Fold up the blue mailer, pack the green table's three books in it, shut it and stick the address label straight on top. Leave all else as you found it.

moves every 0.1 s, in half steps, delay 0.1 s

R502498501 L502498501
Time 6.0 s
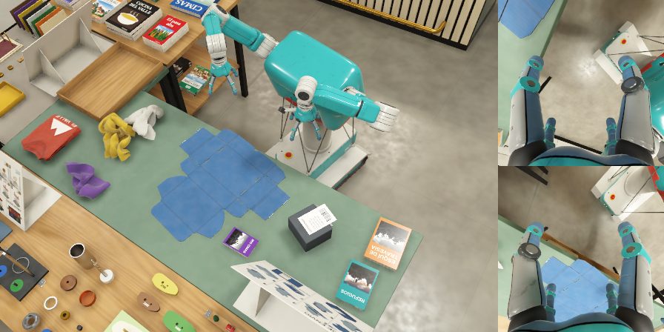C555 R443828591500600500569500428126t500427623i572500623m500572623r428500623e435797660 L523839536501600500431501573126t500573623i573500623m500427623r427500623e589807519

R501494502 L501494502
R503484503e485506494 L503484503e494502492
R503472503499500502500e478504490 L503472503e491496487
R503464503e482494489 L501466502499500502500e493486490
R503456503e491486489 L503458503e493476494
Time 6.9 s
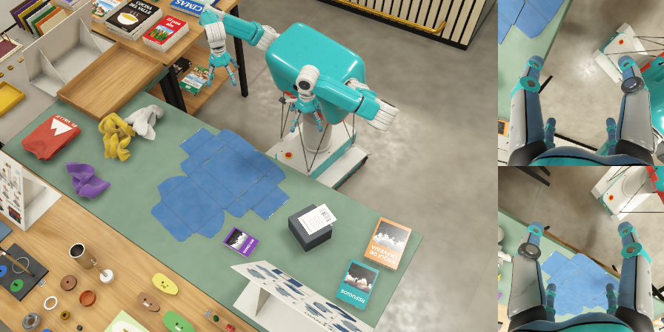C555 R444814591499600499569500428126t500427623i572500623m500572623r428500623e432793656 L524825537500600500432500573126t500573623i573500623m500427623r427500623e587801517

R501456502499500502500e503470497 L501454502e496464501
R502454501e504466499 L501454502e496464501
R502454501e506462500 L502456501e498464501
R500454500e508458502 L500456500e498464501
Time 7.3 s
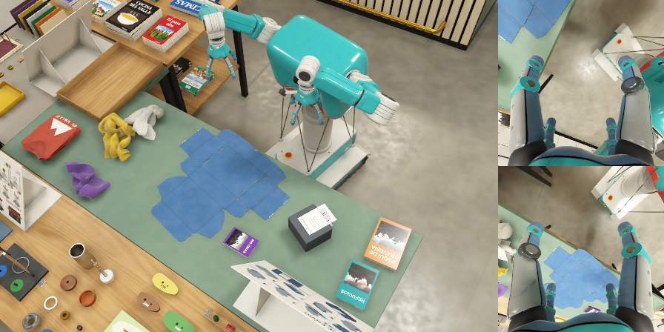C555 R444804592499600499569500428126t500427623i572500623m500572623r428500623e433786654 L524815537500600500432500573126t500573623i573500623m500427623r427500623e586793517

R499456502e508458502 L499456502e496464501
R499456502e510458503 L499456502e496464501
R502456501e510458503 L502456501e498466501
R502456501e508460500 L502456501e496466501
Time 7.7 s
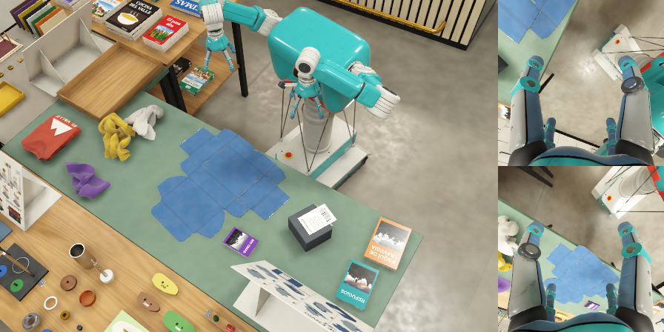C555 R443795591499600499569500428126t500427623i572500623m500572623r428500623e435777655 L523806537500600500432500573126t500573623i573500623m500427623r427500623e585785517

R502458501e506460502 L502458501e496466501
R500456500e508458502 L500456500e496466501
R500456500e508458500 L500456500e494466500
R501458502501500498500e506462502 L502460501e496466501
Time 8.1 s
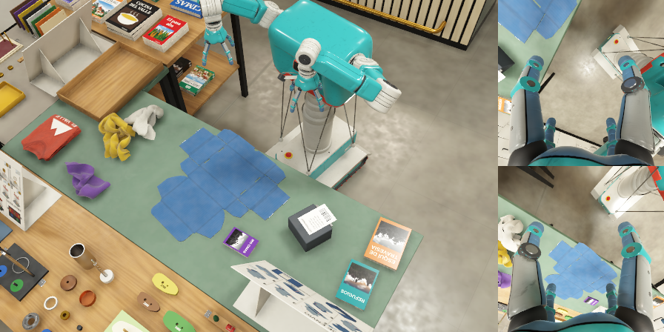C555 R443786591499600499569500428126t500427623i572500623m500572623r428500623e436767655 L523797537500600500432500573126t500573623i573500623m500427623r427500623e584777518

R499458502e506462500 L501458502e498466501
R500460500e506462500 L499458502e497464503
R502464501e504462501 L500464500501500498500e499464502
R500472500e499466504 L500472500e504464501
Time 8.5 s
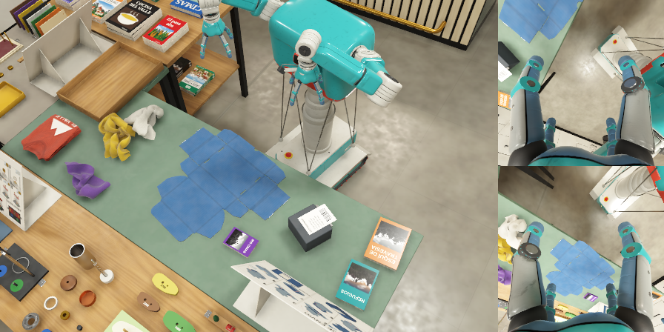C555 R443777591500600500569500428126t500427623i572500623m500572623r428500623e438759655 L523788537500600500432500573126t500573623i573500623m500427623r427500623e584769518

R500482500e497478503 L500482500e504476501
hold
hold
hold
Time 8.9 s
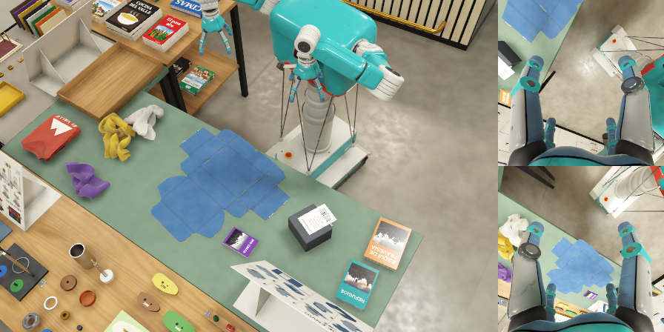C555 R443774591500600500569500428126t500427623i572500623m500572623r428500623e438754655 L523785536501600500432501573126t500573623i573500623m500427623r427500623e584764518

R501494502
hold
hold
hold
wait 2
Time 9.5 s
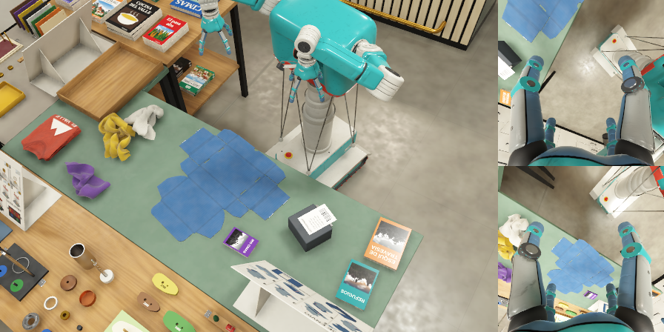C555 R443773591500600500569500428126t500427623i572500623m500572623r428500623e438754655 L523785536501600500432501573126t500573623i573500623m500427623r427500623e584764518

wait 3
R501490502 L501492502
R503480503e504484501 L501482502e502486501
R503470503e503470503 L503470503e503472503
R503460503e504462501 L503460503e503462503
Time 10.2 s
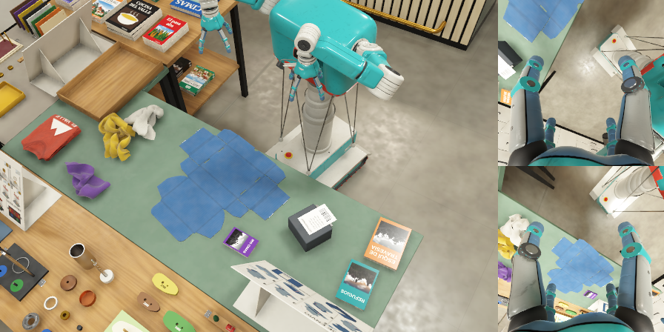C555 R443771591500600500569500428126t500427623i572500623m500572623r428500623e438752655 L523782536501600500432501573126t500573623i573500623m500427623r427500623e584763518

R501454502e506460500 L501454502e501460502
R500446500e509456496 L500446500e499456504
R502446501e509454496 L502446501e501456504
R504448501e508454500 L504448501e503454505
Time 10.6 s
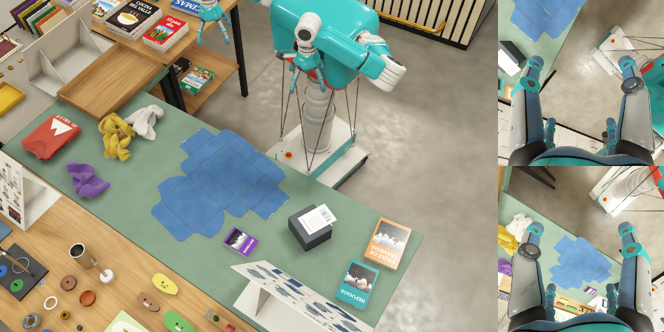C555 R443760591500600499569500428126t500427623i572500623m500572623r428500623e440743655 L523772537501600500432501573126t500573623i573500623m500427623r427500623e584754519

R501454502e506456502 L502454501e501458502
R499456502e504458501 L499456502e501460502
R500458500e502460501 L499458502e501460502
R502458501e502460501 L501458502e502460501
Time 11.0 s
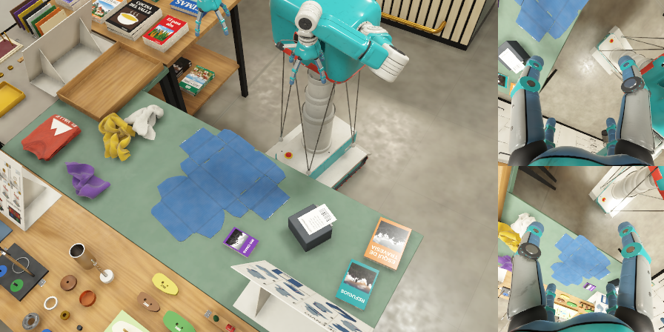C555 R443751591500600500569500428126t500427623i572500623m500572623r428500623e442733655 L523762537501600500432501573126t500573623i573500623m500427623r427500623e584744520

R501456502e502458501 L502456501e502458501
R501454502e504458501 L502454501e501458502
R502454501e504458499 L501454502e501458502
R502456501e502460499 L501456502e501460502
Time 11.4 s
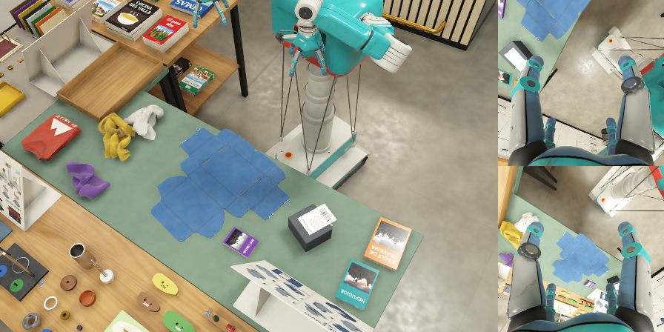C555 R443741591500600500569500428126t500427623i572500623m500572623r428500623e442724655 L523753537501600500432501573126t500573623i573500623m500427623r427500623e584735521

R501458502e499460502 L502458501e502462501
R499458502e502460501 L502458501e502460501
R500458500e502460501 L501458502e502460501
R502456501e502460501 L501456502e500460500
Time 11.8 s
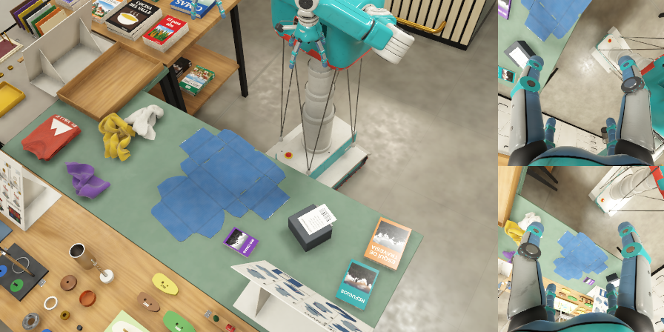C555 R443733591500600500569500428126t500427623i572500623m500572623r428500623e443715655 L523744536501600500432501573126t500573623i573500623m500427623r427500623e584726521

R501456502e502460501 L502456501e500460500
R501458502e502460501 L502458501e500460500
R502458501e500460500 L499458502e500460500
R502462501e498460501 L499462502e502460499
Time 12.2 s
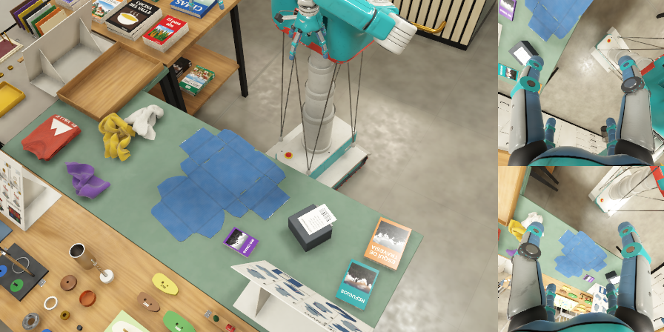C555 R443724591500600500569500428126t500427623i572500623m500572623r428500623e443706655 L523735536501600500432501573126t500573623i573500623m500427623r427500623e584717521

R501470502e493466504 L502470501e505466497
R501482502e495480503 L502482501e505480497
hold
L502496501
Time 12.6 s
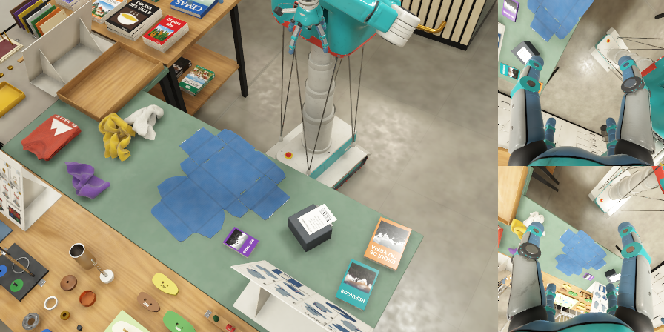C555 R443719591500600500569500428126t500427623i572500623m500572623r428500623e442699656 L523730536501600500432501573126t500573623i573500623m500427623r427500623e585710521

R502494501
hold
hold
hold
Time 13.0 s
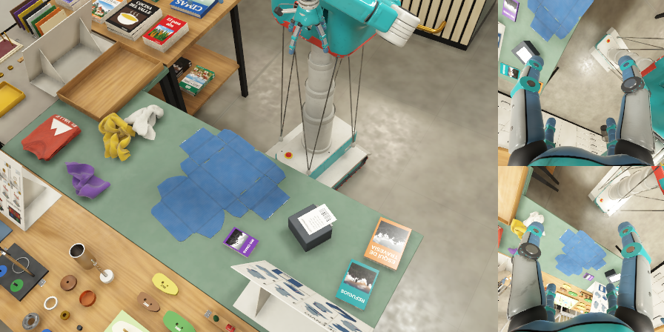C555 R443719591500600500569500428126t500427623i572500623m500572623r428500623e443699655 L523730536501600500432501573126t500573623i573500623m500427623r427500623e585710521

R498504501
R492518500501500502500
R484538500503500503500
R477558500505502505500e468538502
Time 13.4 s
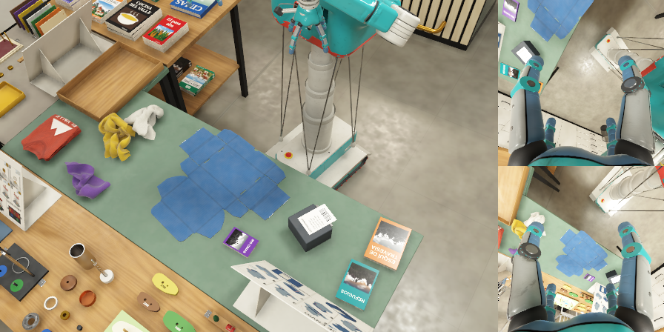C555 R442722590499600500569501428126t500427623i572500623m500572623r428500623e442700656 L523730536501600500432501573126t500573623i573500623m500427623r427500623e585710521

R471576500504502507500e460554503
R468588502502500509500e454562508
R467600505501500511500e453572514
R470608510499500512500e453578520
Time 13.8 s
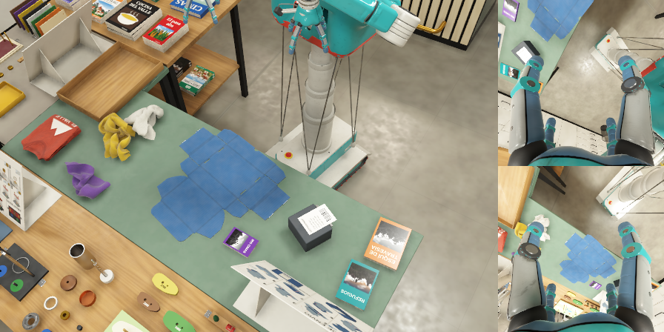C555 R435740590493600503568507427126t500427623i572500623m500572623r428500623e434711657 L523730536501600500432501573126t500573623i573500623m500427623r427500623e585710521

R473610513495498511500e454586524
R479608517491498510500e458588532
R486604521489498509500e463592535
R494596523487498511500e470588541
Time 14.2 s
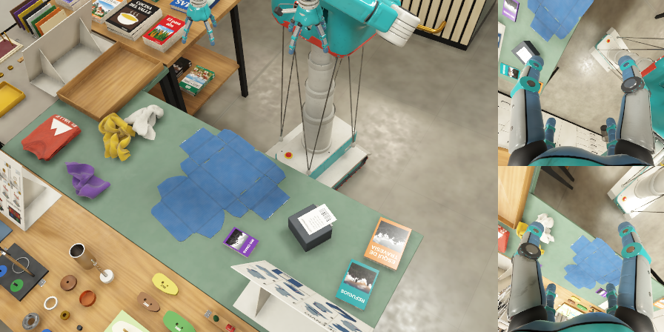C555 R429765593485599498568509427126t500427623i572500623m500572623r428500623e424729662 L523730536501600500432501573126t500573623i573500623m500427623r427500623e585710521

R497584524485498510500e476584543
R501574525485498508500e481576545
R506560524484498506500e488566544
R508550523486500506500e493560540
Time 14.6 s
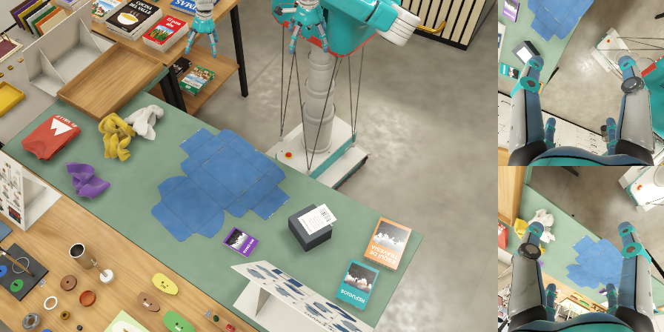C555 R428783598478597486569505428126t500427623i572500623m500572623r428500623e418747671 L523730536501600500432501573126t500573623i573500623m500427623r427500623e585709521

R507532519486500504500e497544532 Le501496496
R508524515489500503500e499534525
R507516510493500502500
R505504505
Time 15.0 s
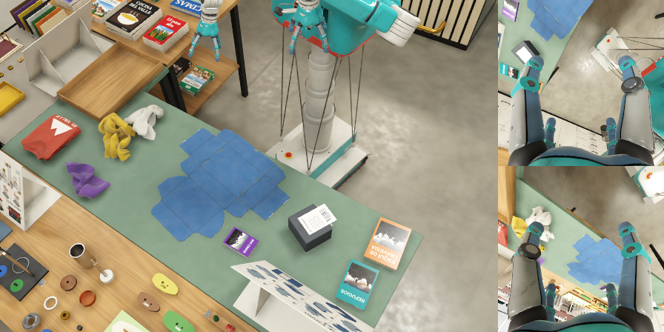C555 R429790601475594477569500427126t500427623i572500623m500572623r428500623e417758679 L523730536501600500432501573126t500573623i573500623m500427623r427500623e585710521

hold
hold
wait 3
R502494501
hold
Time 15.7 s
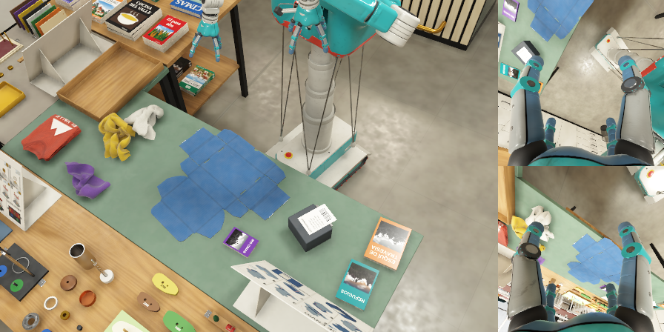C555 R429791601475594477569500427126t500427623i572500623m500572623r428500623e417759680 L523730536501600500432501573126t500573623i573500623m500427623r427500623e585710521

R501494502
R501496502
hold
hold
L501498502502500501500
